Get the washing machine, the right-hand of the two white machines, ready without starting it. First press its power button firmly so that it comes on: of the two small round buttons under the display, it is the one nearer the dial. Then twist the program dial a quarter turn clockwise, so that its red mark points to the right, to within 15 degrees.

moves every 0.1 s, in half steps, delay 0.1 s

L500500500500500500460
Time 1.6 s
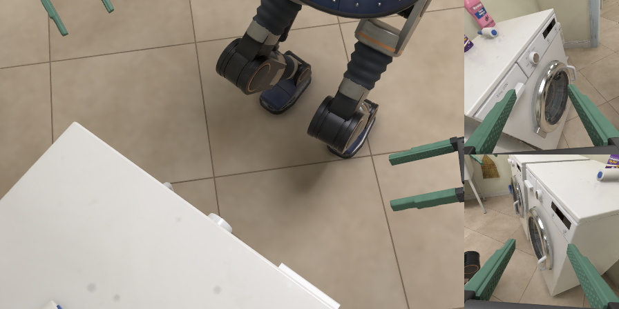C567 R428746422546546424413505451080e436751521 L556746344412547497511528595080e634753403

L485504505502496500460
L459512511504492497460
L434520518507486494460
L415524522509482494460
L405524526509480494460
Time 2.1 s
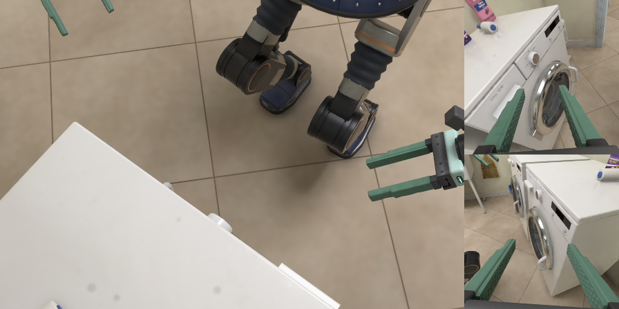C567 R428746422546546424413505451080e436751521 L543750347414550491503522597043e633754402

L401526527509478494460
L401526527509478494466e459512472
L403526526511478494500e440522470
L403526526511478494500e422530471
L401526527511478494500
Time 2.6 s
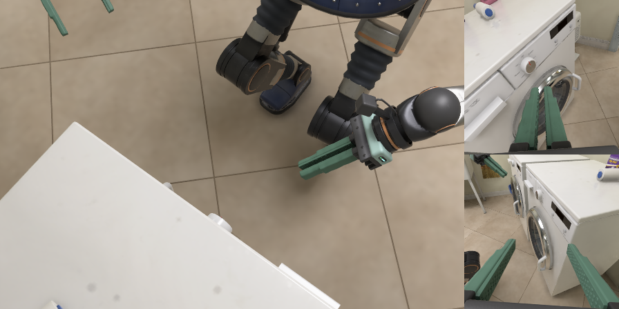C567 R428746422546546424413505451080e436751521 L516758354421558480485514598000e619758395

L401526527509478494500
L401526527509476494500
L403526526511478494500
L403526526511478494500
L404528528511478494500
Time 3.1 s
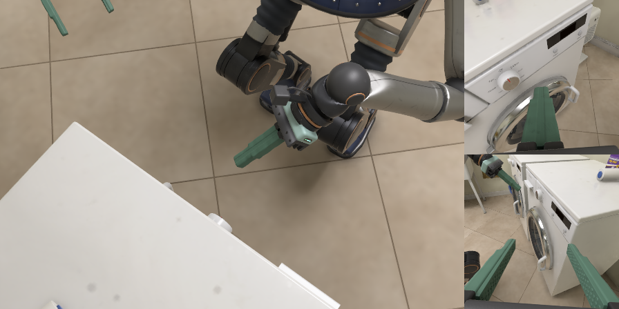C567 R428746422546546424413505451080e436751521 L490766361430565471466506594000e590765392

L404528530511480494500
L408526529509480494500e407486503
L412524529509482494500e421466486
L429522523507484494500e439462480
L446518517505488497500e452468486
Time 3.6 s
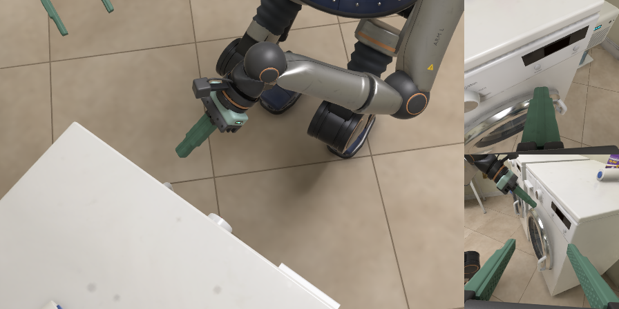C567 R428746422546546424413505451080e436751521 L467773368439571465451501587000e569762393

L467510509504494497500e472480494
L487504505502498500500e487490497
hold
hold
hold
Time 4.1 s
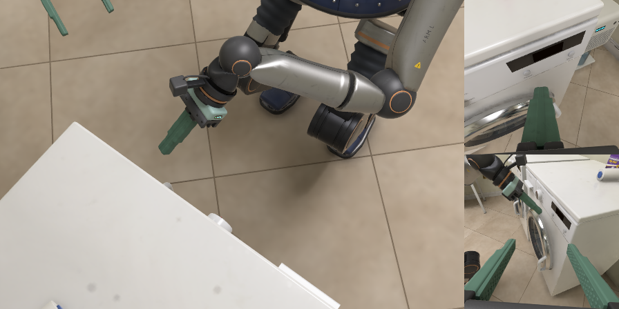C567 R428746422546546424413505451080e436751521 L462775370442573463447500585000e562757391

hold
hold
L502500498
hold
hold
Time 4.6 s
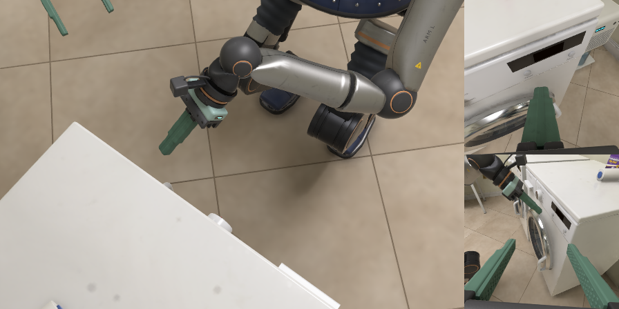C567 R428746422546546424413505451080e436751521 L462775370442573464447500585000e562757391

L500504498
L496522489e505494493
L490538480502500500500e507488486
L482540473e501482484
L477532470e490478484
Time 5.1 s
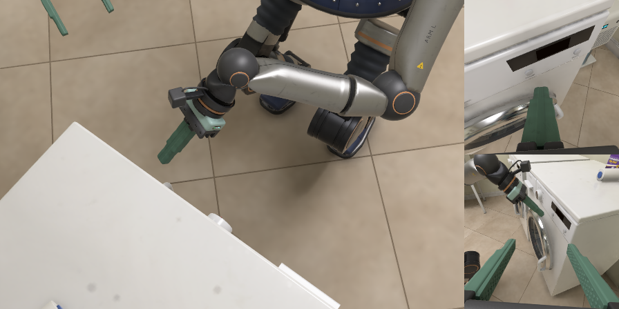C567 R428746422546546424413505451080e436751521 L460780366442573464447500585000e563756389

L477518470e485480489
L480508474
L484502481
L487500486
L490500490
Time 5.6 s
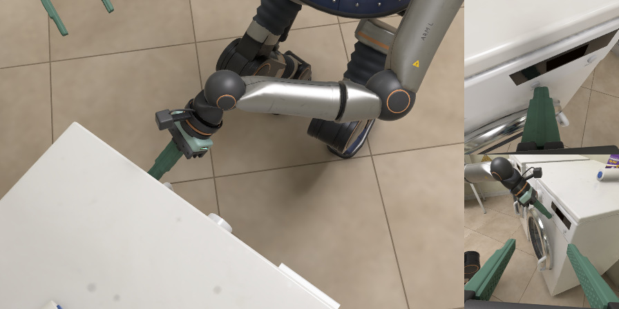C567 R428746422546546424413505451080e436751521 L455784359442573464447499585000e560752387

L492500491
hold
L495500495
L503500504
L512500516
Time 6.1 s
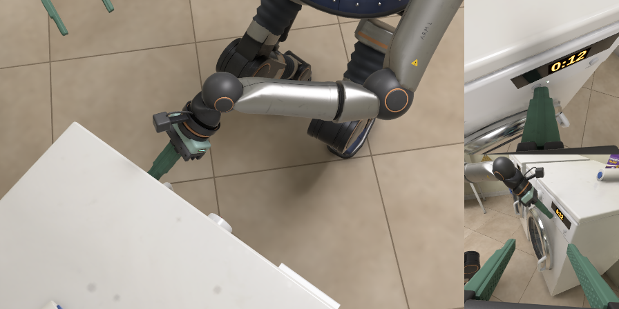C567 R428746422546546424413505451080e436751521 L455784359443574464446499584000e559751387

L520498528
L525496532
L522496526
L516496519
L509498512
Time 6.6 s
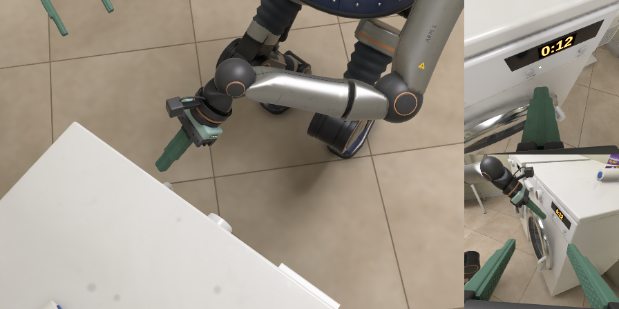C567 R428746422546546424413505451080e436751521 L460783366442573464447499585000e563754387

hold
hold
hold
hold
hold
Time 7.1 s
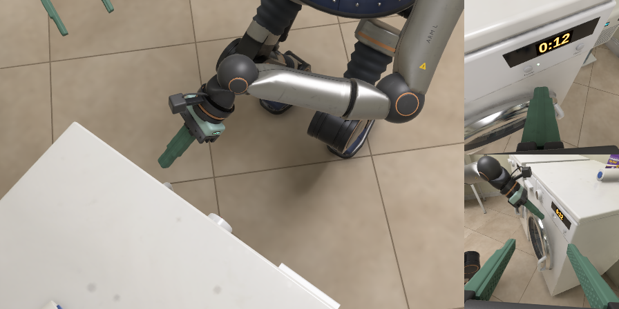C567 R428746422546546424413505451080e436751521 L461783367442573464447500585000e564755387

L498498500
hold
hold
hold
L504500499502500508540
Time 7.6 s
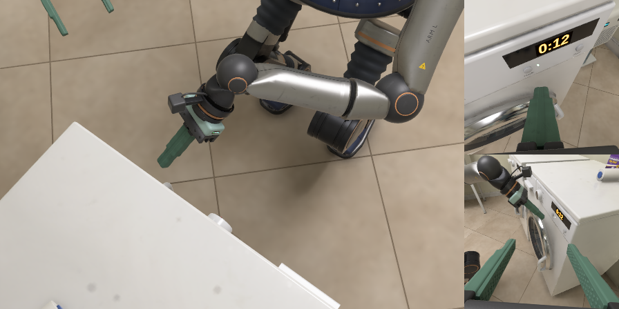C567 R428746422546546424413505451080e436751521 L460783367442573464447500585000e564754387

L508498500506500519540
L512496498508502529540
L514496497511502532540
L516496497513502534540
L514494499514502536540
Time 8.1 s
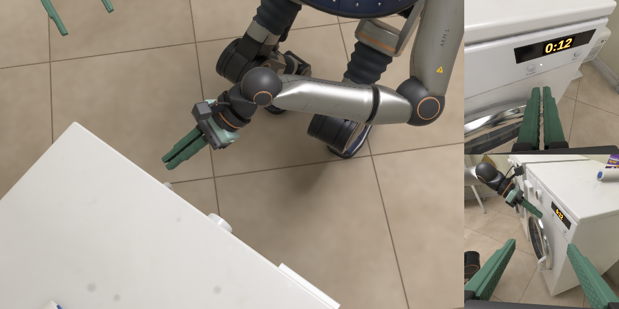C567 R428746422546546424413505451080e436751521 L463782366425559470450479584013e577761388

L516494499516502536540
L516496497519502533540
L516496497521502532540
L516494497521502532540
L518496496523502530500
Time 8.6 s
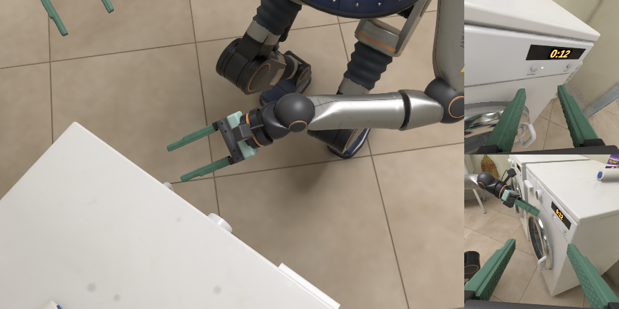C567 R428746422546546424413505451080e436751521 L467780366411539479461454579054e589764391

L516496497524500528500
L516496497526500527500
L516496497526500527500
L515496495528500527500
L515496495530500524500
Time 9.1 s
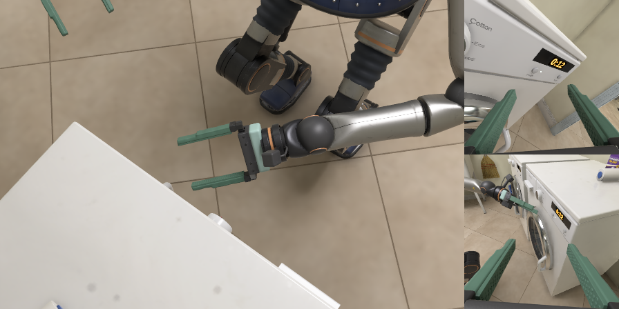C567 R428746422546546424413505451080e436751521 L472779365403519485476428565080e598763391

L519498492529498522500e513458465
L517496492529496522500
L517496492531496522500
L516496490531496520500
L516498488533494520500
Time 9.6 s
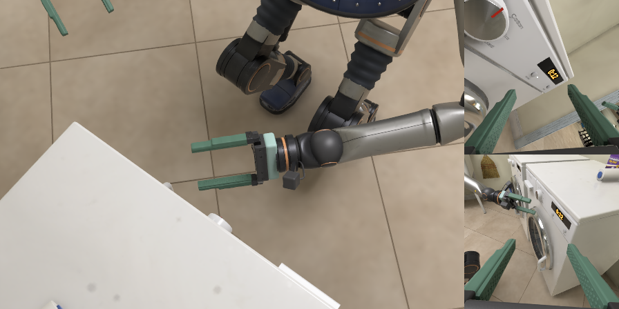C567 R428746422546546424413505451080e436751521 L477778362401501483492409542080e601754384

L514496489533492520500
L514498489532492518500
L514498487532492518500
L514498487530490516500
L516498487532488516500
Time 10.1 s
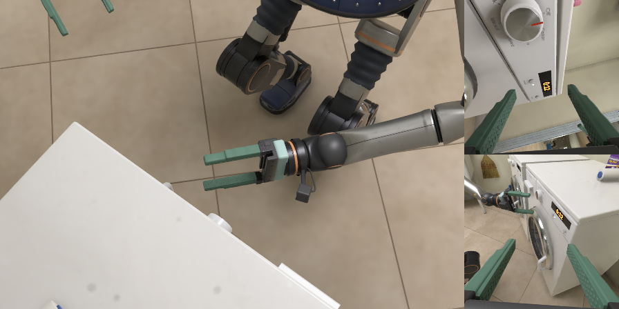C567 R428746422546546424413505451080e436751521 L481777358404489473509401510080e603757386

L515498485532488516500
L515498485532488516500
L513500485532486516500
L513498483532484516500
L513500485530484514500
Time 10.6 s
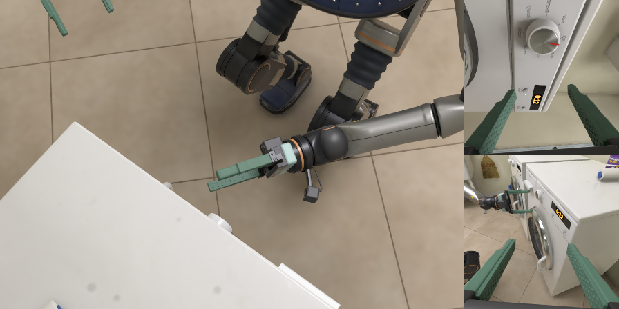C567 R428746422546546424413505451080e436751521 L485777354410485459523404485080e604760390

L515500483530482514500
L515500483530482514500
L515500483530482514500
L515502483530480514500
L513502485529480512500
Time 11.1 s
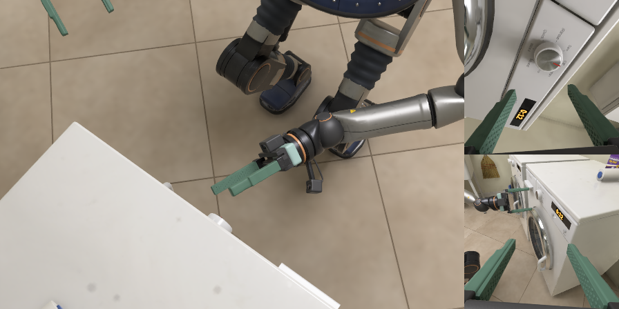C567 R428746422546546424413505451080e436751521 L489777350421488440540415465080e604766397

L513502483529478512500
L512502481527478513500
L507502474527478511500
L499502465525478511500
L486500460516486507500
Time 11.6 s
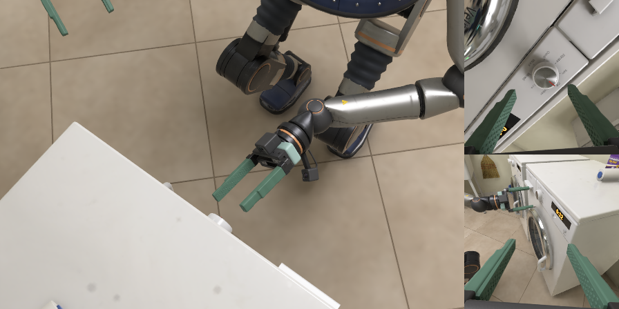C567 R428746422546546424413505451080e436751521 L492778344436497424557431455080e600771403

L475500458509492502500
L475500467
L481500477
L491500488
hold
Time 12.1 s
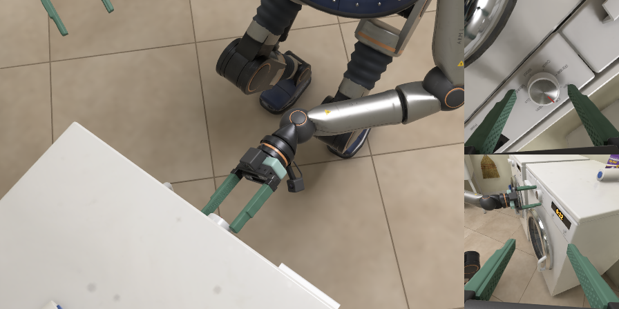C567 R428746422546546424413505451080e436751521 L487778336440500420561435454080e591772401

hold
hold
hold
hold
L502502500
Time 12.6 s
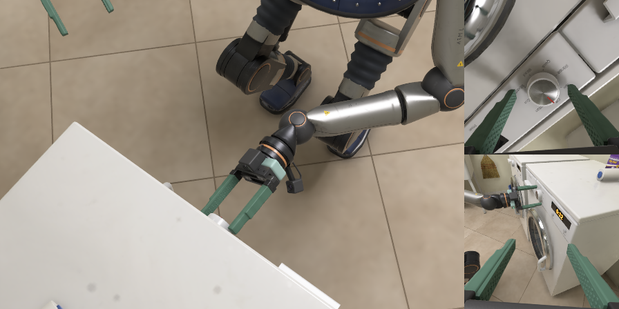C567 R428746422546546424413505451080e436751521 L487778336440500420561435454080e591771401

hold
hold
hold
L498502492500500502460
L497502486500500502460
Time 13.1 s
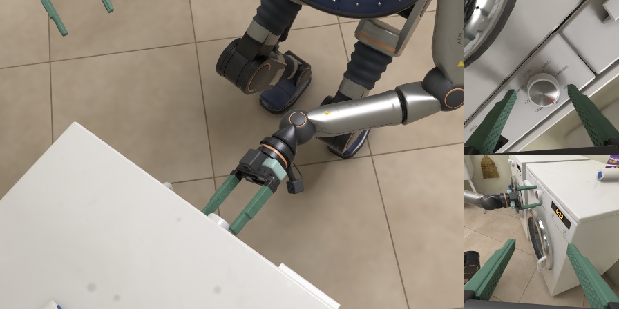C567 R428746422546546424413505451080e436751521 L487779335440500420561436454078e591771401

L496500491500500502460
L498498498500500500460
L500498500500500500460
L498502500498502498460
L498502500489500486490
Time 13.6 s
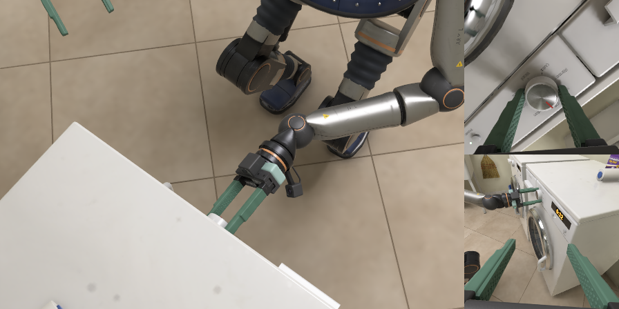C567 R428746422546546424413505451080e436751521 L487779334440499420561436454051e590771401

L498502502477500468490
L498502502463500451490e503484477
L498502502453500440500
L496502503447500433500
L496504503442500428500
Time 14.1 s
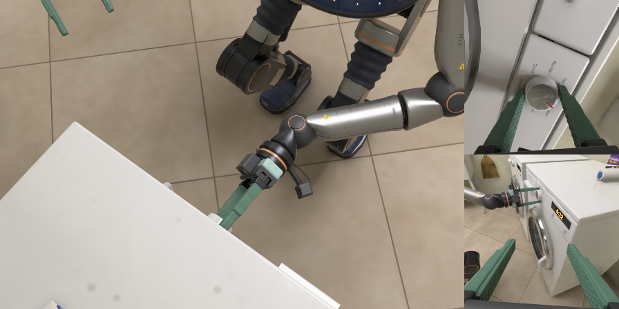C567 R428746422546546424413505451080e436751521 L487778333440500420529407478051e591768397

L497504505440500427500e499480474
L495504505442500428500
L495504505445500434500
L495506505454502444500
L495506505465502458500
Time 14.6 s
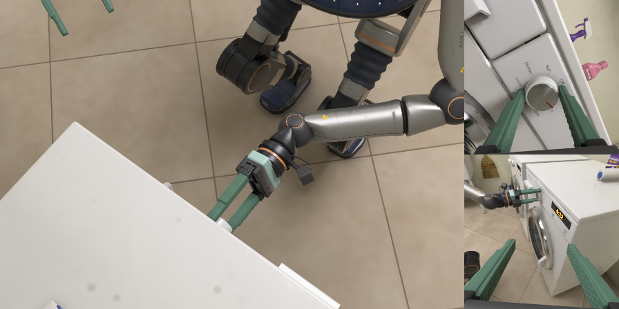C567 R428746422546546424413505451080e436751521 L487778333441501419460413529051e591762389

L495506505475504470500
L495506505487504484500
hold
hold
L495506505500504500519
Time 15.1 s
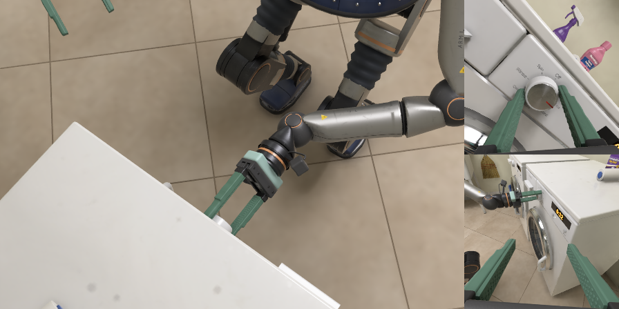C567 R428746422546546424413505451080e436751521 L487778333442500419448423537051e590762388

hold
hold
hold
L502500502
L511500514
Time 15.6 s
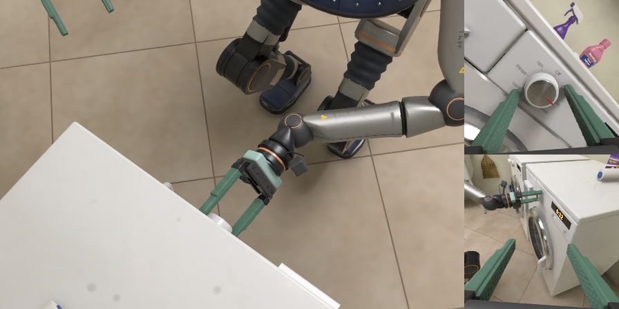C567 R428746422546546424413505451080e436751521 L486779334440500420449423538070e590762389

L522500528e526498499
L536498546
L544498556
L550500561
L548500562500500502500
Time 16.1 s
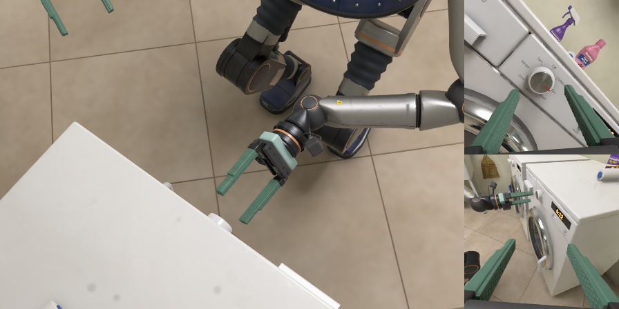C567 R428746422546546424413505451080e436751520 L496779347440500420448423538070e601762391

L537500549
L525500533
L514500518
hold
hold
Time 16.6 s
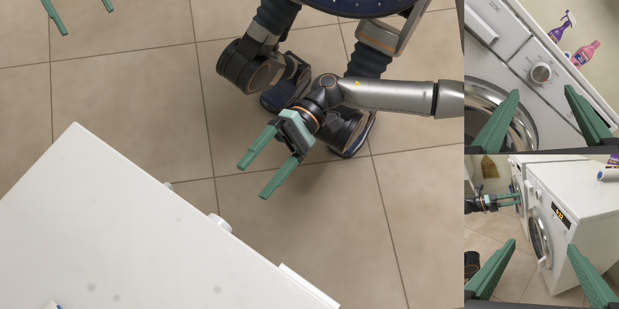C567 R428746422546546424413505451080e436751520 L502779355440500420449423538070e606763393

hold
hold
hold
hold
L498500500
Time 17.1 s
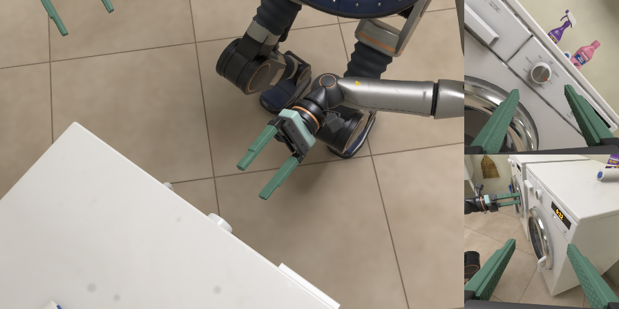C567 R428746422546546424413505451080e436751521 L502779355440500420449423538070e606763393

hold
hold
hold
hold
hold
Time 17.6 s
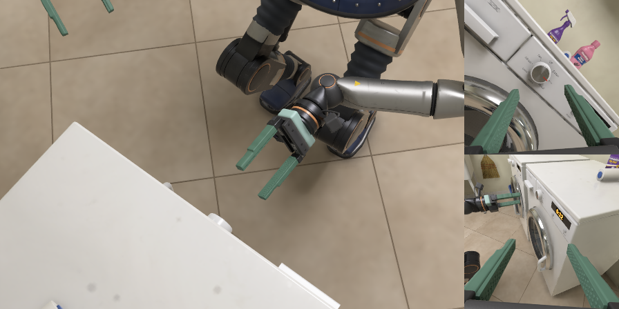C567 R428746422546546424413505451080e436751521 L502779355440500420449423538070e606763393

hold
hold
hold
hold
hold
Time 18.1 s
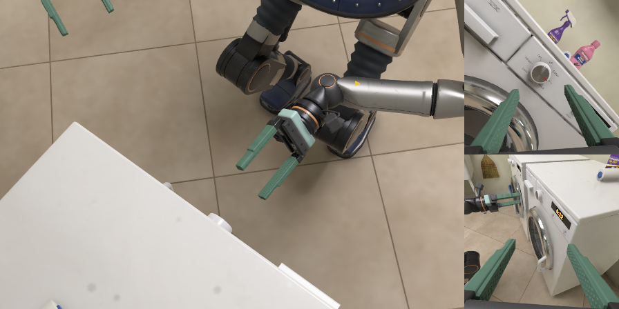C567 R428746422546546424413505451080e436751521 L502779355440500420449423538070e606763393

hold
hold
hold
hold
hold
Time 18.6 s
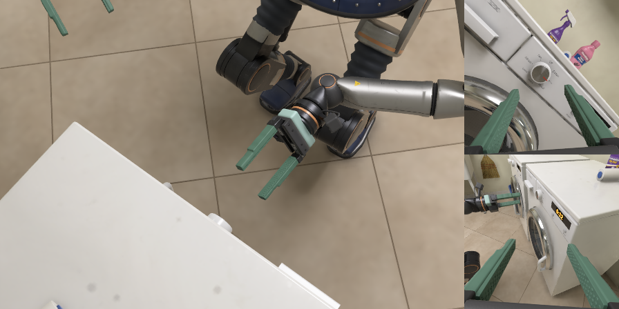C567 R428746422546546424413505451080e436751521 L502779355440500420449423538070e606763393

done
